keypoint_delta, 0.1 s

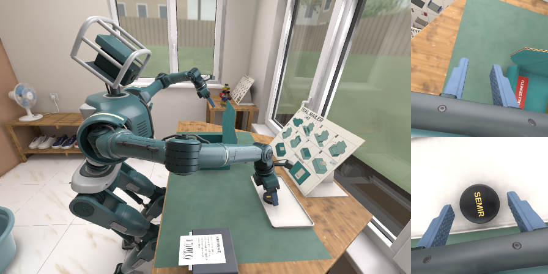R 273 518 554, 34 94 4, 12 -1 -99, 77. L 56 325 1111, 56 83 6, 11 0 -99, 32. Base. Camera 1329, 1 44 90, 100 -3 0

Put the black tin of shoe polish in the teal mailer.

R504510501500500499500500499 L500500500500499499500499499 B500500500
